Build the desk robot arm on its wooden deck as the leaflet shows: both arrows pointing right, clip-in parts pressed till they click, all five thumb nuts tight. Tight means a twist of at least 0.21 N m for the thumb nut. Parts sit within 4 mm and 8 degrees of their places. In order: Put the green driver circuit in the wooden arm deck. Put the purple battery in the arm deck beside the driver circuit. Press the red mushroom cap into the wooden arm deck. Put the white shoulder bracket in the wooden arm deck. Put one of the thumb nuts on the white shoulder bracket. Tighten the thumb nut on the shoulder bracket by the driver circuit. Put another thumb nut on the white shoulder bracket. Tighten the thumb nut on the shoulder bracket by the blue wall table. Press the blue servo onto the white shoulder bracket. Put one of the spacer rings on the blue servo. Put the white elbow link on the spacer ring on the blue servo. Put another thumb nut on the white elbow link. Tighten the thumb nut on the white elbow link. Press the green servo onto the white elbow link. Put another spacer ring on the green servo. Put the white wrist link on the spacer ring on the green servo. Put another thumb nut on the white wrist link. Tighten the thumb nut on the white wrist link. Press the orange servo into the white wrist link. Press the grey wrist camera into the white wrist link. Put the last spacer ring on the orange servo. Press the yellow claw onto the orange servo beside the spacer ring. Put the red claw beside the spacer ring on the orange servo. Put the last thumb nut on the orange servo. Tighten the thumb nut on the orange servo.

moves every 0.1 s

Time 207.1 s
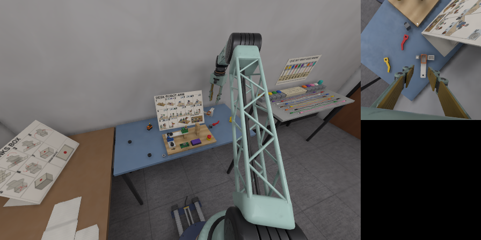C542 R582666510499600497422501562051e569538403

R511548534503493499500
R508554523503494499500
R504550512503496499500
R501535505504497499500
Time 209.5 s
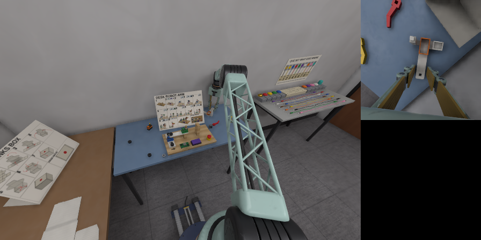C542 R585700521500600500416500554036e571570413

R500500500500500500464
hold
hold
hold
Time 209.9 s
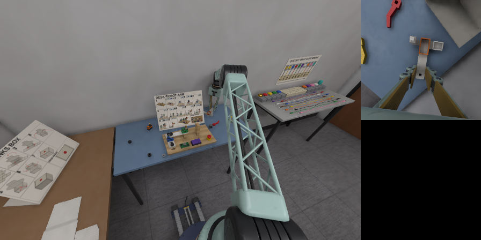C542 R585700521500600500416500554030e571570413

R500491500
R500479499500498500500
R498464492500491500500
R495456485500485500500
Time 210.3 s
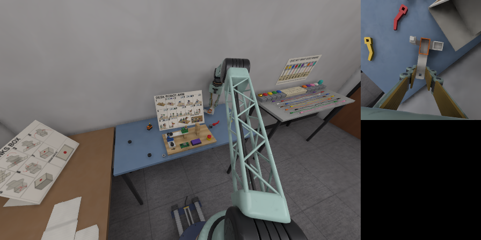C542 R585690519500600501412500547030e570562411

R491458474499481500500
R488466465498478500500
R485476457498475500500
R482481451498471500500
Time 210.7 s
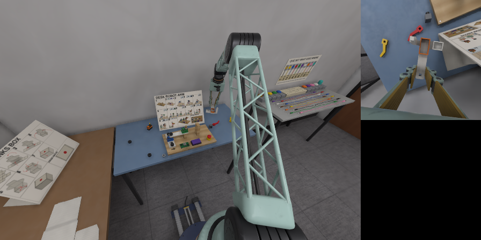C542 R580676503501600503401500514030e568535402

R479486449497468500500
R475487450496467500500
R472487453496466500500
R470488455496464500500
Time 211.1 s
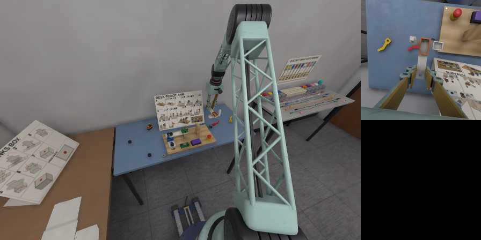C542 R569671482501600503407502464030e562513391

R468488456497464500500
R466488458497464500500
R465488459497464500500
R463488460496463500500
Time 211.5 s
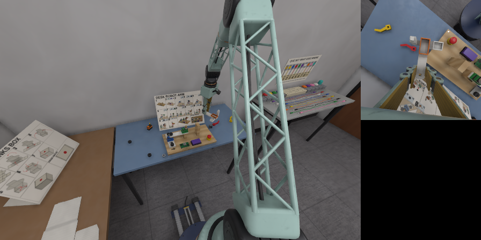C542 R555666464501600503438503421030e553499380

R461488460497463500500
R460487459497464500500
R459487459497465500500
R458487459497466501500
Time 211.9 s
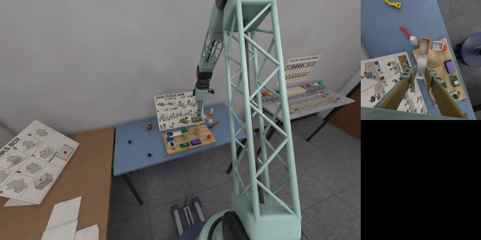C542 R538661447501600502487502401030e543487370

R457488458497469501500
R457488457497472501500
R460494461498476501500
R466504467498481501500
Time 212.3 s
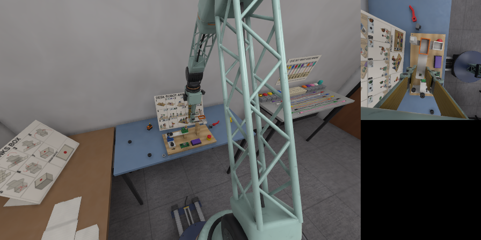C542 R521657430501600502526502403030e533478359

R478511479497489501500
R490511492
R498507499
R500504501
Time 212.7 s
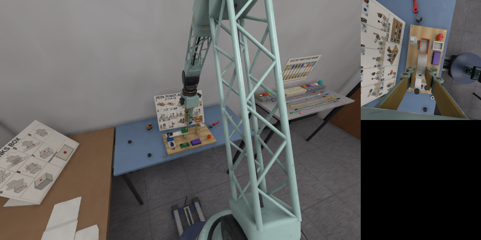C542 R517661425500600500532500405030e529479359

hold
R499500501501500500500
hold
R500500500
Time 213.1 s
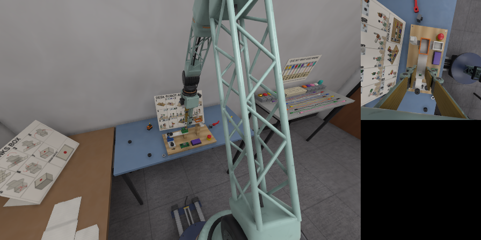C542 R517661426500600500532500405030e529479360

hold
R500501499
R501503499
R501504499500499499500
R500505500
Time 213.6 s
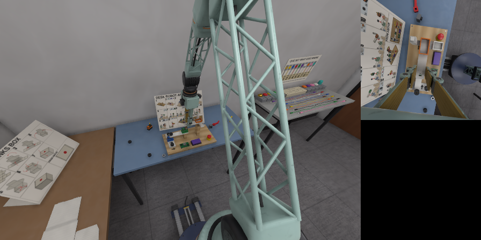C542 R517662425500600500533500405030e529480360

R500505500
R500505500
R500504500
R500504500
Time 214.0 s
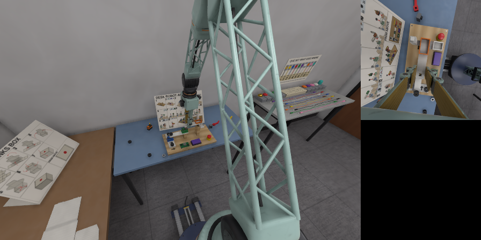C542 R517664425501600500533500406030e529481362

R500505500
R500505500
R500505500
R500505500
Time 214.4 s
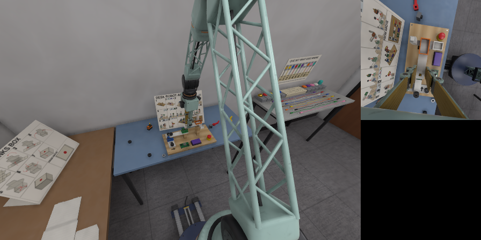C542 R517666425501600500533500406030e529482363

R500505500
R500505500
hold
R500503500
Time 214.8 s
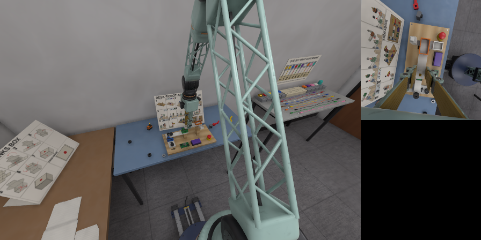C542 R517668425501600500533500406030e528483364

hold
hold
R500502500500500500510
R500501500500500500509
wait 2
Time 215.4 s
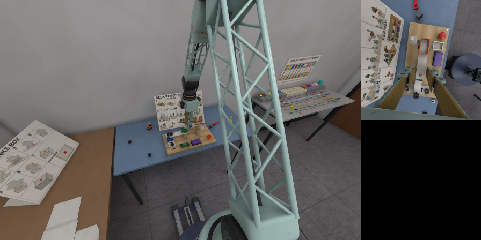C542 R517668425501600500533500406039e528483364

hold
hold
hold
R500491500
R498482499500500500508
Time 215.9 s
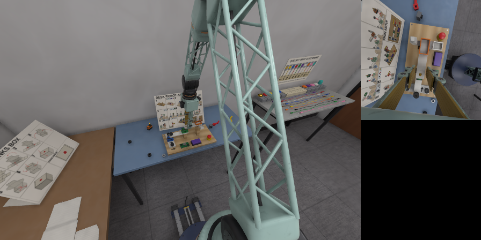C542 R517666425501600500533500406039e529482363

R484479497500499500500
R467485497500496500500
R452497496499493500500
R444507494499492500500
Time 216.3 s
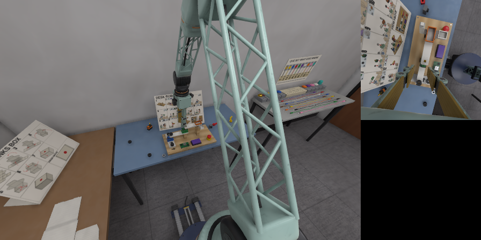C542 R502661424501600500539500408047e522479358

R440515494500490500500
R439515493500488501500
R440516493500487501500
R440516493500487502500
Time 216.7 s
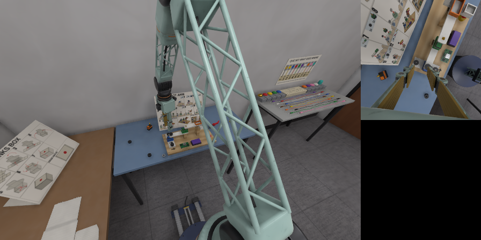C542 R476668421502600500555499416047e504485359

R439516493500487502500
R440516494500486502500
R440516494500486502500
R440516493500486502500
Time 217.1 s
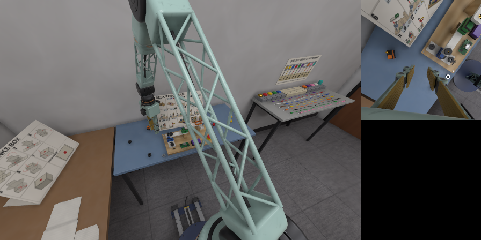C542 R451674418503600500570498429047e487493359

R440516493500486503500
R440516494500486503500
R441516494500487502500
R440516494500488502500
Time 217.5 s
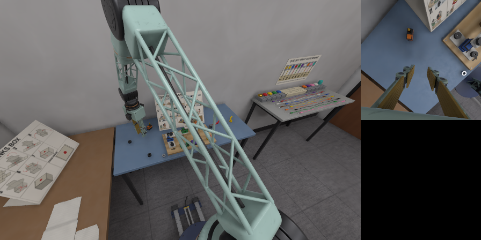C542 R425681415503600499583497445047e471503357

R442518493500490502500
R445519494501491503500
R454523495501493503500
R468525497501495503500
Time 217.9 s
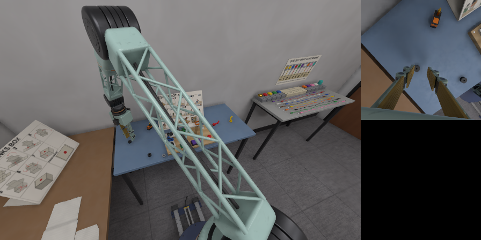C542 R404689412503600499589497455047e456515356

R484520499
R495511500
R500504501
R501502501
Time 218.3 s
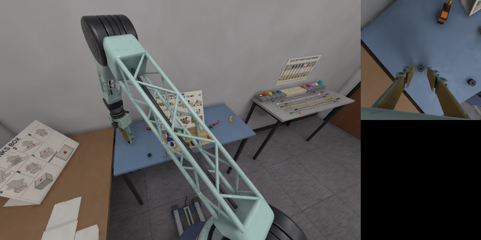C542 R401694412501600500590499456047e453519356

hold
hold
R500503500
R500506500
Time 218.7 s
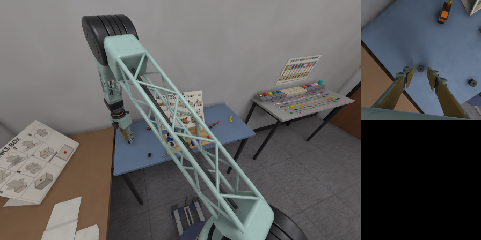C542 R401695412500600500590500456047e453519357

R500510501
R500512501
R500511500
R500507500
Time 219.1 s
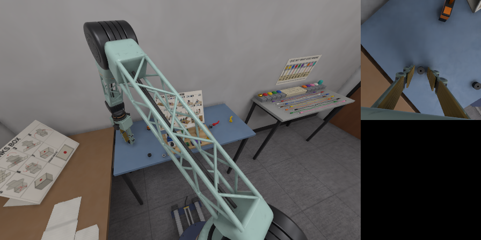C542 R401699412500600500590500456047e452522358

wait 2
R500500500500500500460
R500500500500500500460
R500501500500500500460
hold
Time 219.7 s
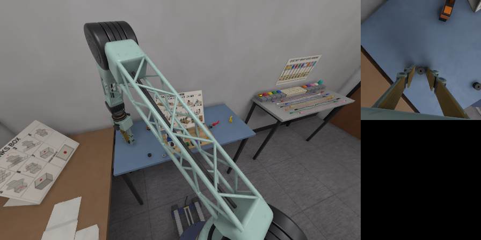C542 R401700412500600500590500456037e452523358

R499500500500500500463
hold
R500500500
hold
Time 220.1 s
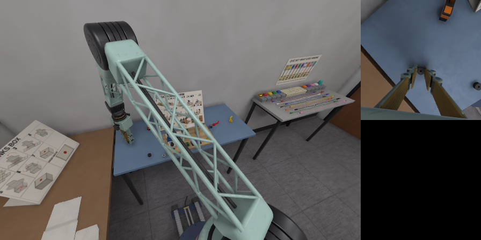C542 R401700412500600500590500456026e452523358

hold
hold
R501491500
R505483500
R518476501500498500500
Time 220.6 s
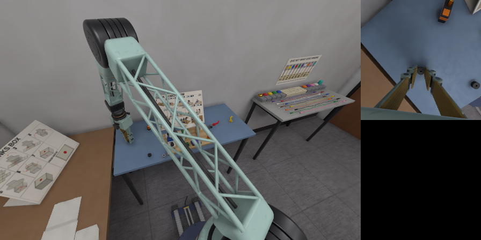C542 R402696412500600500590500456026e453520358

R533475504499497500500
R546475505499496500500
R553477506499495499500
R556480506499495498500
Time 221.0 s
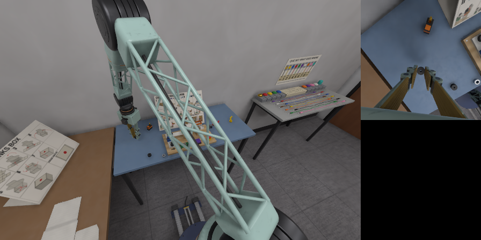C542 R420686414498600501592502462026e466507358

R558480506499494498500
R558481506499493498500
R557481506499493498500
R557481506499493498500
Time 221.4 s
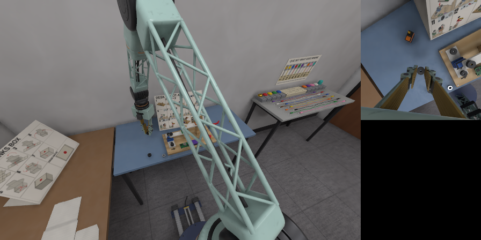C542 R444678417498600501596502471026e482496359

R557481506499493498500
R557481506499493498500
R557481506499493498500
R557481506499493498500
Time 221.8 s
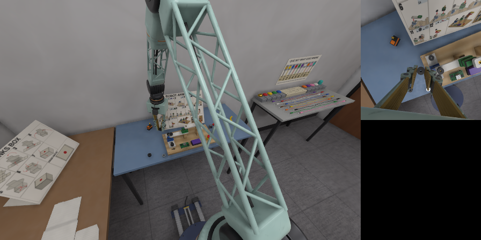C542 R468669419498600500598502481026e499487359

R557481506499493498500
R557481506499493497500
R557481506500494498500
R557483506500495498500
